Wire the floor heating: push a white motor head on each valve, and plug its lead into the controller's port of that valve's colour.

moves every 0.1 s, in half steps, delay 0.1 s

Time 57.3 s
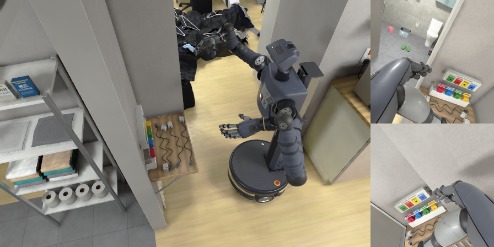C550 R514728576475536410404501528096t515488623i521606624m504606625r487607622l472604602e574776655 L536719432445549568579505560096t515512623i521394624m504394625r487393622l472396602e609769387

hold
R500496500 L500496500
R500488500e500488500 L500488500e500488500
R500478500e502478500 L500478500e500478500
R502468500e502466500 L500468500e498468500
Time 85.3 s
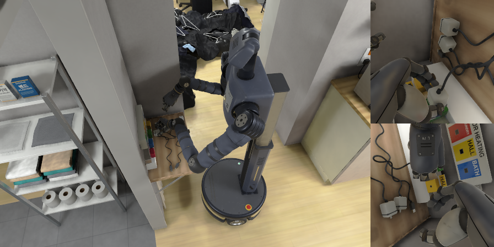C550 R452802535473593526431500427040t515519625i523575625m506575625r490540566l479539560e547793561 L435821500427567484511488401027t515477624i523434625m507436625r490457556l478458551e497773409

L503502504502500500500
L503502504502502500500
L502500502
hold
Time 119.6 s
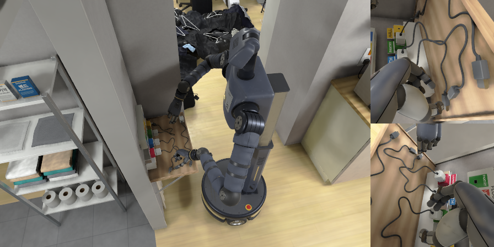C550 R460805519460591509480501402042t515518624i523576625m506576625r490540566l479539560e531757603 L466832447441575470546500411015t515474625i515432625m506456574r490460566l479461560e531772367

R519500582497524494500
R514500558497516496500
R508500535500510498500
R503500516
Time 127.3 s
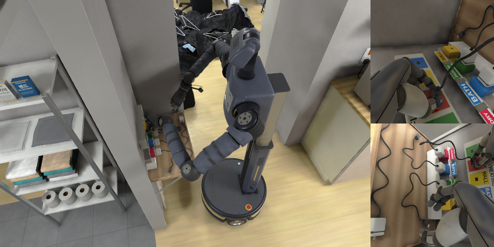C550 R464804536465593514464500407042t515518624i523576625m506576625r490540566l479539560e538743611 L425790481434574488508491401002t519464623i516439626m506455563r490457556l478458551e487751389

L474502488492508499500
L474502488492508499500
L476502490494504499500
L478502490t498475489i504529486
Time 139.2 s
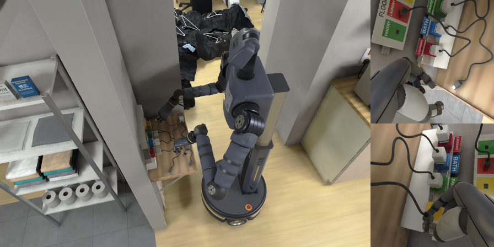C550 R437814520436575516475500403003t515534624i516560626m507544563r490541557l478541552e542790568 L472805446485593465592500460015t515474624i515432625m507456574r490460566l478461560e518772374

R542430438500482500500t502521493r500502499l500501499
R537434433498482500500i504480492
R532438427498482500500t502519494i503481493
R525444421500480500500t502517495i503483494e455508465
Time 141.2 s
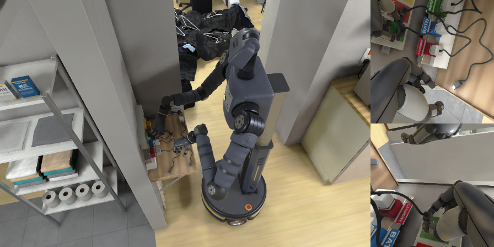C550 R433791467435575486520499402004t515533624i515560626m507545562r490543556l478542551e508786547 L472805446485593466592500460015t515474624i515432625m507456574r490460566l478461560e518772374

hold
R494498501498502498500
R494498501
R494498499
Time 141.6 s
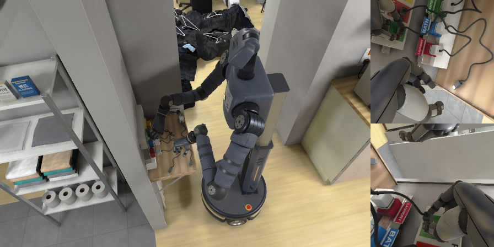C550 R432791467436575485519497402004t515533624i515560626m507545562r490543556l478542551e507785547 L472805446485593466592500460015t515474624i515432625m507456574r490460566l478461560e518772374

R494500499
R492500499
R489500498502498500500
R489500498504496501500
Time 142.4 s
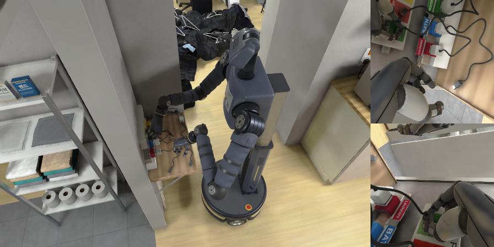C550 R429790467436575486521499402004t516534624i516560626m507545562r490543556l478542551e505784546 L472805446485593466592500460015t515474624i515432625m507456574r490460566l478461560e518772374

R494500501502498500500t502521492i504478491
R490500502504496501500t502527488i504472487
R486502500506494501500t502528488i504472487
R484502499506492501500
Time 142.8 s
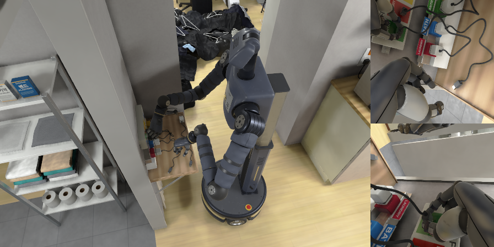C550 R429790467436576486523501403003t517535624i519560626m507545562r490543556l478542551e503783546 L472805446485593466592500460015t515474624i515432625m507456574r490460566l478461560e518772374

R480500500509490503500
R478502500509490503500
R474500501507492503500
R472502501507492503500
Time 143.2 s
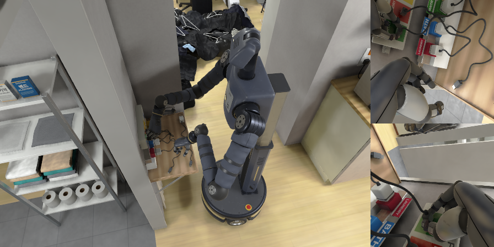C550 R427790466437576485530506405002t519535624i515560626m507545562r490543556l478542551e498780546 L473804446485593466592500460015t515474624i515432625m507456574r490460566l478461560e518772374

R470502501509494503500e474478505
R474502503505496503500e479482506
R474502503
hold
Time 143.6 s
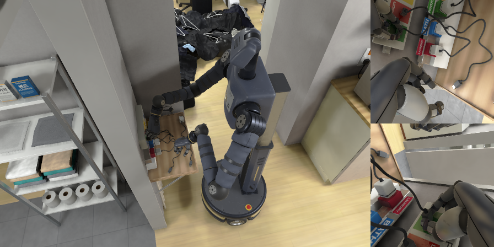C550 R426790466437576485535511407002t521536624i515560626m507545562r490543556l478542551e495777547 L473804446485593465592500460015t515474624i515432625m507456574r490460566l478461560e518772374

hold
R482502503
R488502502500502502500
R494502501500500500500
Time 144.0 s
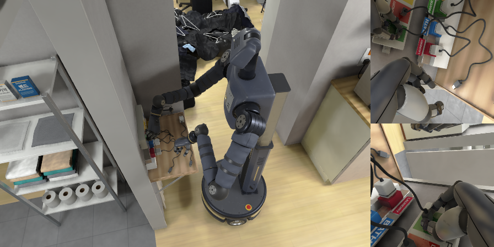C550 R426790466437576485535511407002t520536624i515560626m507545562r490543556l478542551e496777547 L473804446485593466592500460015t515474624i515432625m507456574r490460566l478461560e518772374

R500500502
R500500502
R502500502500500500500
hold
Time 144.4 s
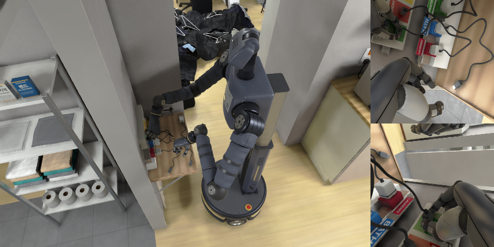C550 R427790466437576484536510407002t519535624i515560626m507545562r490543556l478542551e496778548 L472805446485593466592500460015t515474624i515432625m507456574r490460566l478461560e518772374

Rt500523491i505474489
Rt500525489i505472487
Rt499518493i504479492
Rt499511497i502487496
Rt500504499i500495499
Rt500499500i499500500
Rt500498500i500502500
R500500500t500497499i500503499
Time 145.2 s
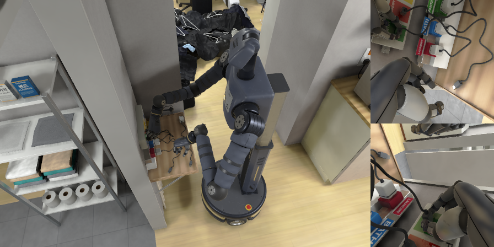C550 R427790466437576484536510407005t519533624i515562627m507545562r490543556l478542551e496778548 L472805446485593466592500460015t515474624i515432625m507456574r490460566l478461560e518772374

Rt500496499i500503499
Rt498494500i499506499m500499505r500498504l501498503
Rt497495501i499504500m500499504r500499504l500499503
Ri500502500m500499508r500498507l501498506
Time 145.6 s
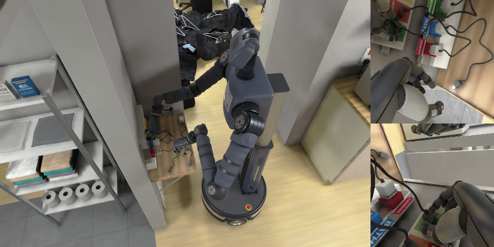C550 R427790467437576484536510407012t518528624i515567625m507544565r490542558l478541552e496778548 L472805446485593466592500460015t515474624i515432625m507456574r490460566l478461560e518772374

Rt498498500m500500505r500500504l500499504
Rr500500504
Rm500500502r500500502l500500502
Rt499500500m500500502r500500502
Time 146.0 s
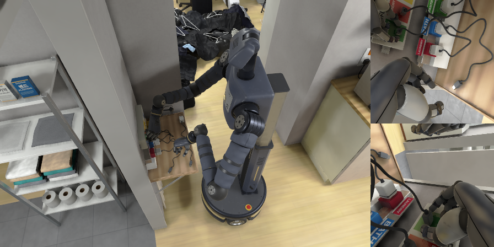C550 R427790466437576484536510407015t516526624i515569626m507544571r490541564l478540557e496778548 L472805446485593466592500460015t515474624i515432625m507456574r490460566l478461560e518772374

R507494503l501500502
R516488509500502500500m499500502r500499501
R528484521500508498500r500499501
R540480532497514496500m500500502
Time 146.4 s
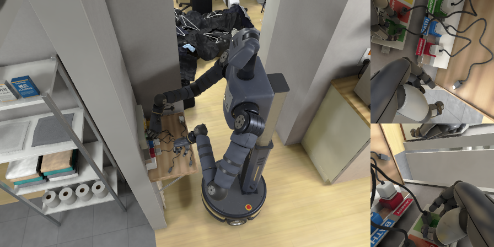C550 R430788469437576486533510406015t515526624i515568626m506543573r490540565l479540559e498779550 L472805446485593466592500460015t515474624i515432625m507456574r490460566l478461560e518772374

R546484545497522494500
R549492556496530490500
R548500563494532491500
R542506566494534491500e561522536
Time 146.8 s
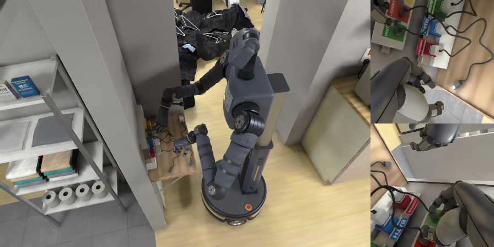C550 R441786481440580496514505401015t515526624i515568626m507543574r490540566l479540559e508783559 L472805446485593466592500460015t515474624i515432625m507456574r490460566l478461560e518772374

R538512568496534490500e562520532
R534514569496534490500e563516534
R529518570496534490500e563510534
R525520571496534490500e562508532
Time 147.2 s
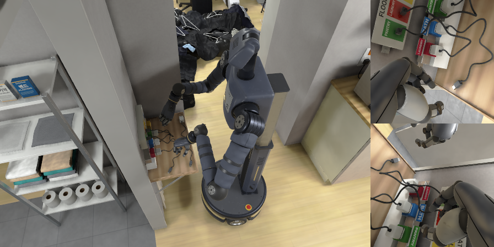C550 R449789497446584508488501401015t515526624i515568626m507543574r490540566l479540559e522786567 L472805446485593466592500460015t515474624i515432625m507456574r490460566l478461560e518772374

R523522573494534491500
R519524574494534491500
R513526573496534490500
R511528573496534490500
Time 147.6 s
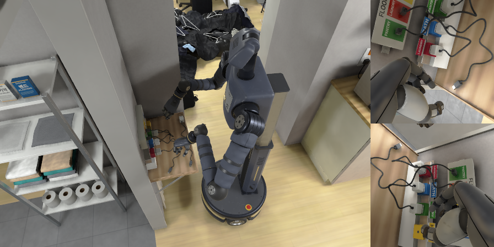C550 R453795514456588517462499407015t515526624i515568626m507543574r490540566l479540559e536786573 L472805446485593466592500460015t515474624i515432625m507456574r490460566l478461560e518772374

R507530574496534490500e553500511
R501530573496534490500
R496530568497532492500
R495528562497528492500
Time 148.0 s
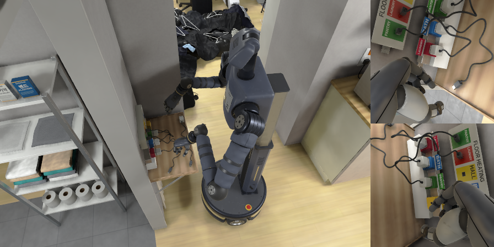C550 R454801530467591524440499420015t515526624i515568626m507543574r490540566l479540559e546786576 L472805446485593466592500460015t515474624i515432625m507456574r490460566l478461560e518772374

R494520546497522494500
R495512527499514496500
R498506513500506498500
hold
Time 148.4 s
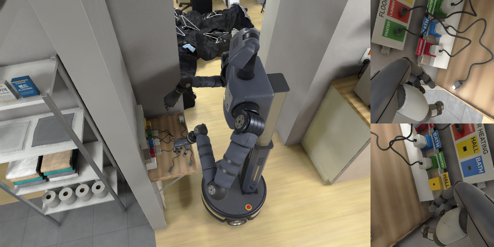C550 R454805537473593525431500428015t515526624i515568626m507543574r490540566l479540559e549786576 L472805446485593466592500460015t515474624i515432625m507456574r490460566l478461560e518772374

R500500500
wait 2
Rt500496501i500505501m499500504
Rt500485502i500518502m499504521
Rt500472501i503528501m498527543
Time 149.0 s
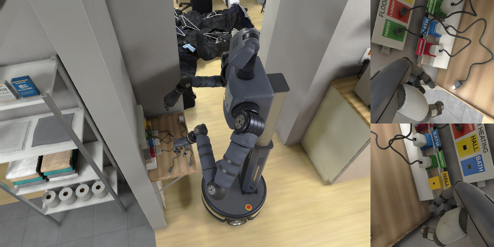C550 R454805537473593525431500427023t515521625i515575627m506543581r490540566l479540559e549786576 L472805446485593466592500460015t515474624i515432625m507456574r490460566l478461560e518772374

Rt500468498i506529498m499551545
Rt500476497i506520496m499557528
Ri506510497m502536507
Rm502518500
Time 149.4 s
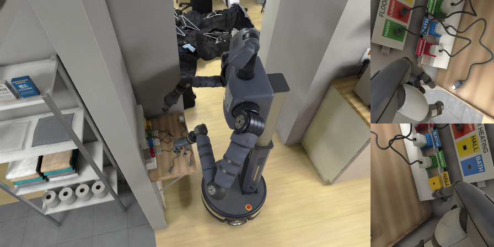C550 R454805537473593525431500427096t515489623i522602625m505600626r490540566l479540559e549786576 L472805446485593466592500460015t515474624i515432625m507456574r490460566l478461560e518772374

hold
Rt500503501i501498500m501494500
R506504499502506500500t500511501i500491500m500488500
R512512500504512499500m500488500
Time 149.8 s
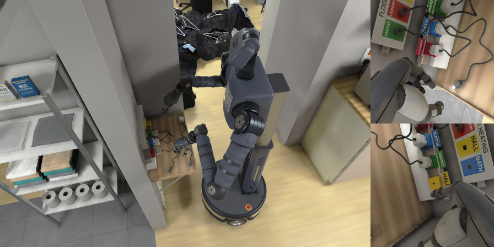C550 R454805537473593526430500429091t515492624i523597627m506598625r490540566l479540559e549786575 L472805446485593466592500460015t515474624i515432625m507456574r490460566l478461560e518772374

R520522500506518501500t500512500m500488500
R527528501508526501500t500511500i500493499m500488500
R531534501510530500500t500512500i500490500m500488500
R531536501510532500500t500513500i500489500m500488500
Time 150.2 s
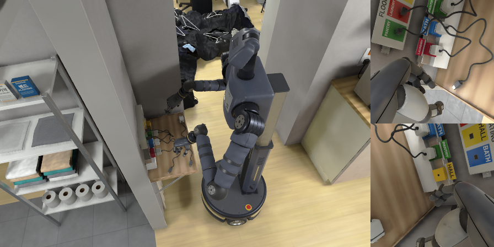C550 R460811538479591536418504443063t515507625i523587626m506583625r490540566l479540559e557790568 L472805446485593466592500460015t515474624i515432625m507456574r490460566l478461560e518772374

R531538501510534500500t500511500i500489500m500495500
R529540501510534500500t500503500i500496500m500495500
R525542502512532500500t500502500i500495500
R523544502512532500500i500498500m500498500e522508451
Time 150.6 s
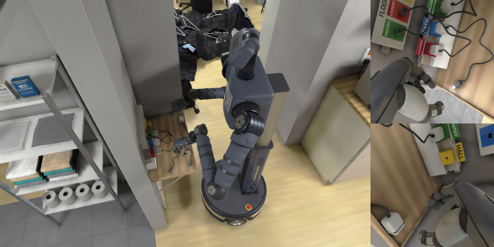C550 R466820539490588547406507466046t515515625i523578626m506576625r490540566l479540559e565793555 L472805446485593466592500460015t515474624i515432625m507456574r490460566l478461560e518772374

R518544499510532500500t501511499i500493499m500495499r500500499l500500499e509504470
R512540500510528500500t500502500i500498500m500499500r500500501l500499500e497504484
R506530501508520501500i501500500m500501500e491504494
R502520500504514499500r500500501l500500501e491502497
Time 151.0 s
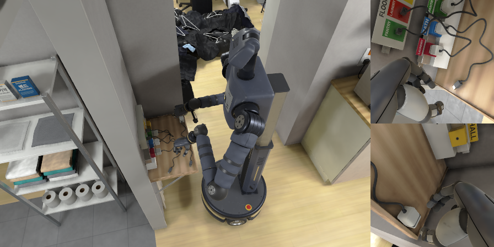C550 R470828539500584554401509487039t515520624i523574626m506574625r490540566l479539559e565794550 L472805446485593466592500460015t515474624i515432625m507456574r490460566l478461560e518772374

R500510500502508500500i500501500e494500499
Re498500500
hold
hold
R500508500e498500511
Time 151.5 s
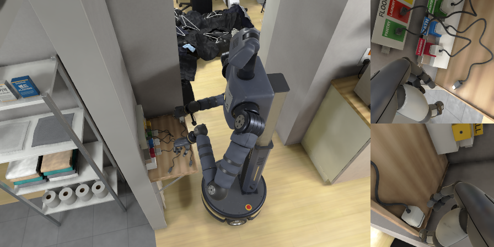C550 R470830539502584555401509490042t515518624i523575626m506575625r490540566l478539560e564794550 L472805446485593466592500460015t515474624i515432625m507456574r490460566l478461560e518771374

R500520502e497498517
R500530502e500498510
R500536502
R500532500
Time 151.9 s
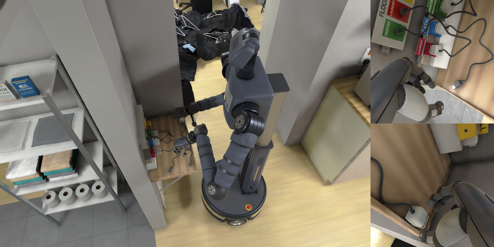C550 R470835539502584555401509490042t515518624i523575626m506575625r490540566l478539560e564793552 L472805446485593466592500460015t515474624i515432625m507456574r490460566l478461560e518772374

R500526500
R500520500
R500512500
hold
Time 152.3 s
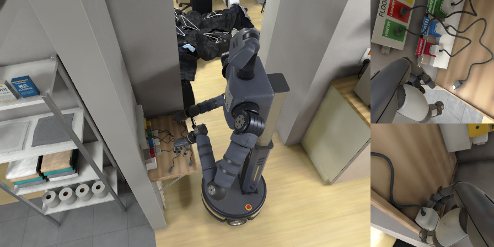C550 R470840539502584555401509490042t515518624i523575626m506575625r490540566l478539560e564793552 L472805446485593466592500460015t515474624i515432625m507456574r490460566l478461560e518772374

hold
hold
Rt500506500i500495500m500495500
R500502500
Ri500494500m500495500
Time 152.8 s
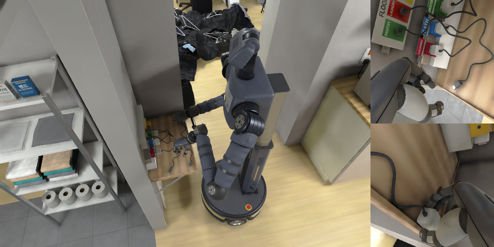C550 R470840539502584555401509490034t515522625i523571626m506572625r490540566l478539560e564793552 L472805446485593466592500460015t515474624i515432625m507456574r490460566l478461560e518772374

Rt500505500i500494500m500495500
Rt500504500i500494500m500495500
Rt500499500i500499500m500495500
R502500500t501507498i500496499m500498499r500500499
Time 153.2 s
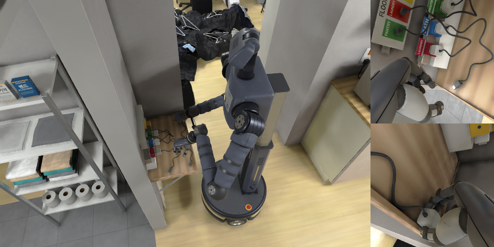C550 R470840539502584555401509490029t515523625i524568626m506568626r490540566l478539560e564793552 L472805446485593466592500460015t515474624i515432625m507456574r490460566l478461560e518772374

Rt502519495i499492497m500494497r500500497l500500498
Rt503529491i499487496m499490496l501500497
Rt503529490i498486495m499488495r500500497
R500496500t502525492i498486496m499489496r500500497l501501497
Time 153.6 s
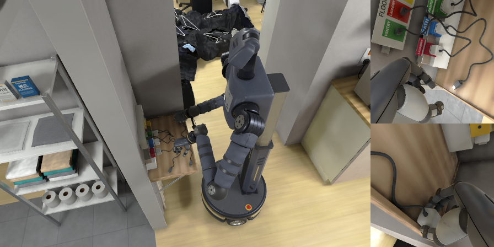C550 R470841539502584555401509490026t515526624i524567625m506568625r490540563l479539557e564793552 L472805446485593466592500460015t515474624i515432625m507456574r490460566l478461560e518772374

R498488498502498500500t501519495i499489497m500491497r500500497
R498478498502492500500r500500497l500500498
R497472496500484500500i499489497r500500497l500500498
R495472495498478500500l500500498
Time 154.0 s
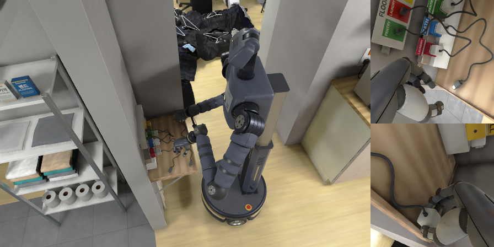C550 R469836539499583555402509484027t515526624i524567625m506568625r490540560l479540554e564793554 L472805446485593466592500460015t515474624i515432625m507456574r490460566l478461560e518772374

R493472493500474500500t502520494r500501497l500501498
R493478493500476500500t502522494i498488497l500501498
R493484495500482500500t502524493i498487497m499489496
R495490497500490500500t503527491i498485496m499488495r499501499l500501499
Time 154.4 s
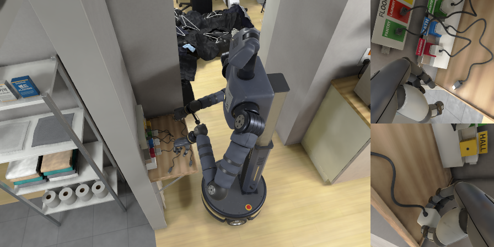C550 R467832537489583554406509467027t515526624i524568626m506568625r490541557l478541552e563791561 L472805446485593466592500460015t515474624i515432625m507456574r490460566l478461560e518772374

R498494498t503528490m500487495l500501499
Rm500487495r500502499
hold
hold
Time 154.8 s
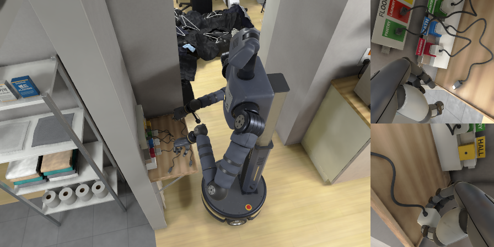C550 R467831537488583554406509466026t515526624i524567626m507568625r490543556l478542551e563791562 L472805446485593466592500460015t515474624i515432625m507456574r490460566l478461560e518772374

R500500500500498500500
R498502500500494500500
R494506499500490500500e505498503
R489510498500484500500e508500497
R486512498498478500500e510500496
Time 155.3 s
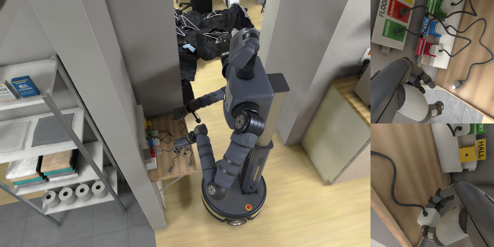C550 R466832537485583553409509460026t515526624i524567626m506568625r490543556l478542551e563791562 L472805446485593466592500460015t515474624i515432625m507456574r490460566l478461560e518771374

R483512495498472500500e509500494
R481508493500468502500t502524493i498486496m499488496e505502493
R478506492500466502500t502519495i499488497m499491497e501504494
R478504488500464500500e495504493
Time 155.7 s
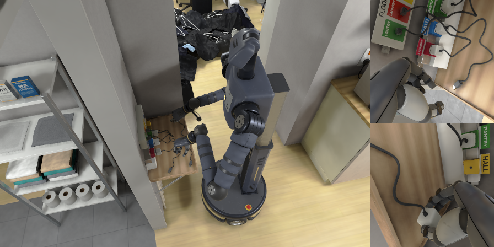C550 R461834535473583549420509441026t515526624i524567626m506568625r490543556l478542551e565791561 L472805446485593466592500460015t515474624i515432625m507456574r490460566l478461560e518772374

R475500486500462500500e489504494
R475496484500460500500t502520494i498489497e485504495
R475494482498460500500e479506494
R472490481498458500500e472508491
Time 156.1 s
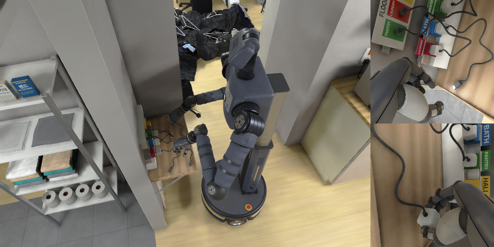C550 R456834532461583539440509420027t515526624i524567626m506568625r490543556l478542551e561792559 L472805446485593466592500460015t515474624i515432625m507456574r490460566l478461560e518772374

R470486479500458500500e465508488
R467482475500456500500e457508485
R467478473500454500500e450510480
R466474469500454500500e443510477
